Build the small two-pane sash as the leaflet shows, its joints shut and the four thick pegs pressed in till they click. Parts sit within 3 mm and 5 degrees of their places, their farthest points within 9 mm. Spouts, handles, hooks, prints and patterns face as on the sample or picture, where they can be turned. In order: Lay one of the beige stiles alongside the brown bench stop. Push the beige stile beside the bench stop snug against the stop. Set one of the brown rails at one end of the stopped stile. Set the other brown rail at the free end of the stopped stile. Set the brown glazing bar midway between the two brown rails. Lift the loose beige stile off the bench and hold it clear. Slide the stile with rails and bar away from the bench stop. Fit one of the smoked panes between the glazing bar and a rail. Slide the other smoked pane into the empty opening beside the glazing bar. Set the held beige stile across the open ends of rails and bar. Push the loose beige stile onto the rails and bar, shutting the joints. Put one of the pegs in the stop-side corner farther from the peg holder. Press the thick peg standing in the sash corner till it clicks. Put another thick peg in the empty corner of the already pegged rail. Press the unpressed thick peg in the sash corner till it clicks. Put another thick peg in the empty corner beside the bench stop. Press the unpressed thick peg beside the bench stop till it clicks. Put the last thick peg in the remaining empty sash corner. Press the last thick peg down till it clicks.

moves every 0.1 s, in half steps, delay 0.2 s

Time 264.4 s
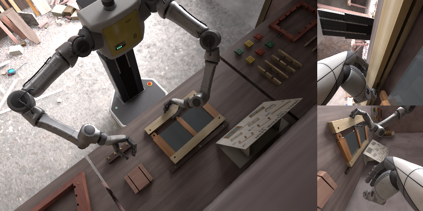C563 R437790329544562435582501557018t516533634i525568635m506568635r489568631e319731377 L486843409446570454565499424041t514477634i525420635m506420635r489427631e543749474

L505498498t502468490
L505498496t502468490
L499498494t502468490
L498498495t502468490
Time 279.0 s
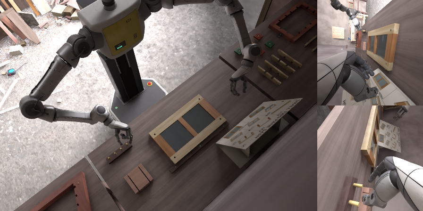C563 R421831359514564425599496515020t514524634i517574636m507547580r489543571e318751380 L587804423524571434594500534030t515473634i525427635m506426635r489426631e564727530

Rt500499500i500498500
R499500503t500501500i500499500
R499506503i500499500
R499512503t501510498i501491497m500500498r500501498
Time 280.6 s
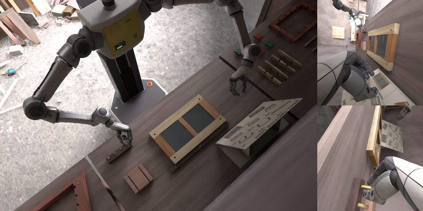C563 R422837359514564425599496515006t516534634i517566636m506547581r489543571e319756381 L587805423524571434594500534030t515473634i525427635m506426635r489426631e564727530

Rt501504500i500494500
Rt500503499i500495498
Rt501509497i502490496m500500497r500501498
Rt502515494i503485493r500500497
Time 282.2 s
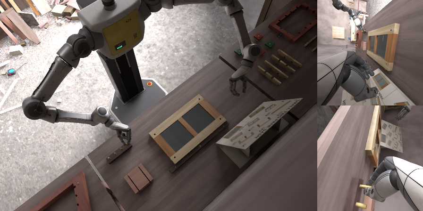C563 R422835359514564425599496515000t517540634i517560635m507548570r489545561e318754381 L587805423524571434594500534030t515473634i525427635m506426635r489426631e564727530

R511446504t501515495
R530458508500498500500t501515495
R550476515t501515495
R576490523500496500500t501515495
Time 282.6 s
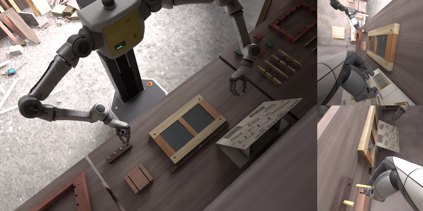C563 R423825360514564425599496515000t517540634i517560635m507549568r489547560e318747380 L587805423524571434594500534030t515473634i525427635m506426635r489426631e564727530

R594496528499494498500t501515495e576554468
R604498530499492498500t501515494e588554467
R604498532500492500500t501515494e595548468
R604496532500492500500t501515495
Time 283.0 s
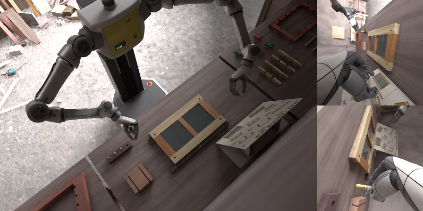C563 R437823363517564425598496518000t517540634i517560635m507549568r489547560e328754375 L587805423524571434594500534030t515473634i525427635m506426635r489426631e564727530

R604496532500492500500t501515495i503484494
R606496531500492500500t501515495
R604498532500492500500t501515495e606530487
R604498532500494500500t500516495e610524490
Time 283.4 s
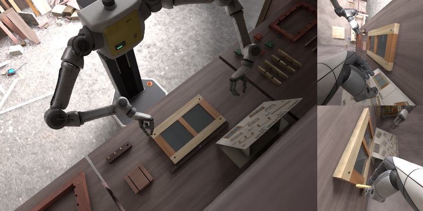C563 R460822370520564426597496523000t517540634i517560635m507549568r489547560e348764369 L587805423524571434594500534030t515473634i525427635m506426635r489426631e564727530

R604496530500492500500t500516495e606522496
R604496530499492498500t500516495e602520502
R604496530501492497500t500515495e602514507
R604496530502492499500t500515495e602510513
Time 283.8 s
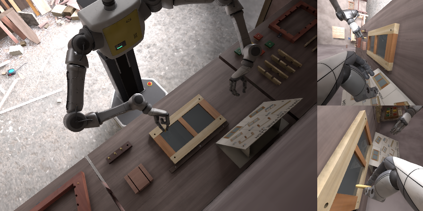C563 R482823376524564427596497528000t517540634i518560636m507549567r489547560e370770368 L587805423524571434594500534030t515473634i525427635m506426635r489426631e564727530

R604496530502492499500t500515495e602508518
R604496530499492498500t500515495e599504521
R604498530499492498500t500515495e597502524
R604498530500492500500t500515495e597500531
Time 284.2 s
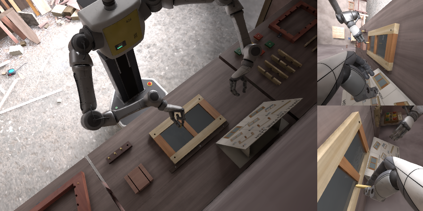C563 R504822382528565429594496533000t517540634i518560636m507549567r489547560e391772370 L587805423524571434594500534030t515473634i525427635m506426635r489426631e564727530

R604498530502492499500t500515495e594498534
R603496528501492497500t500515495e592496540
R603496528501492497500t500515495
R603496528500492500500t500515495
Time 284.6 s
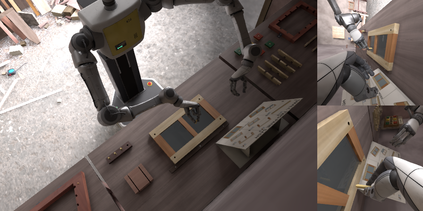C563 R527822389531564430592497538000t517540634i518560636m507549567r489547560e411772376 L587805423524571434594500534030t515473634i525427635m506426635r489426631e564727530

R601496529500492500500t500515495
R591496527501494497500t500515495
R576500523501494497500t500515495
R552512514t500515495 L496496500
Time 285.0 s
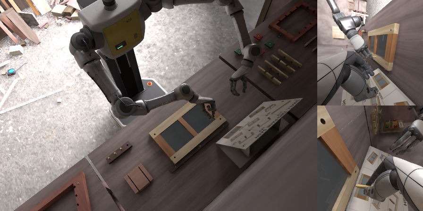C563 R549822395534564432590497543000t517540634i518560636m507549567r489547560e430771387 L587805423524571434594500534030t515473634i525427635m506426635r489426631e564727530

R527524507t500516495e527508536
R509532500t500516495
R499528498t500516494
R495518498500498500500t500515494
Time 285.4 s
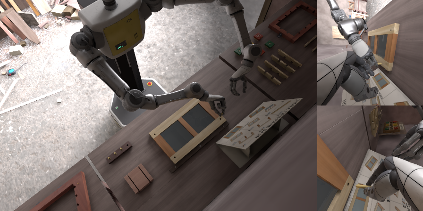C563 R562825399536564433589497545000t517540634i518560636m507549567r489547560e439771396 L587805423524571434594500534030t515473634i525427635m506426635r489426631e564727530

Rt500515494
Rt500515495
Rt500515495
Rt500515495
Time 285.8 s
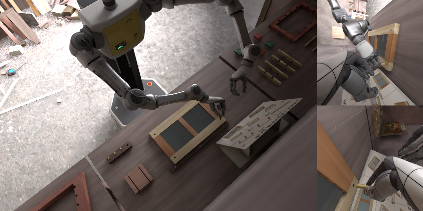C563 R562829399537564433589496546000t517540634i518560636m507549567r489547560e440774398 L587805423524571434594500534030t515473634i525427635m506426635r489426631e564727530

Rt501516495
Rt501516495
R496496500t501516495
Rt501515494
Rt501515494
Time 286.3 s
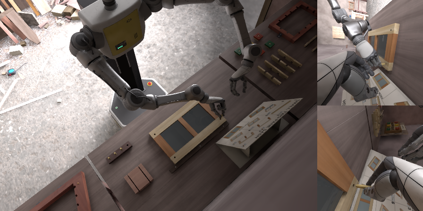C563 R562829398537564433589496546000t517540634i518560636m507549567r489547560e440774398 L587805423524571434594500534030t515473634i525427635m506426635r489426631e564727530

R496498500t501515494
Rt501515495
R496500500501500497500t501515495
R495502498503500492500t501515495
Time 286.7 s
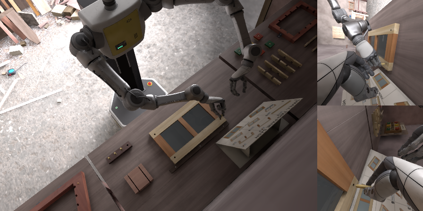C563 R562829398537564433589496546000t517540634i518560636m507549567r489547560e439773398 L587805423524571434594500534030t515473634i525427635m506426635r489426631e564727530

R495508498502500490500t501516495
R495512498t501516495
R497514499t501516495
R498512501501500497500t501516495
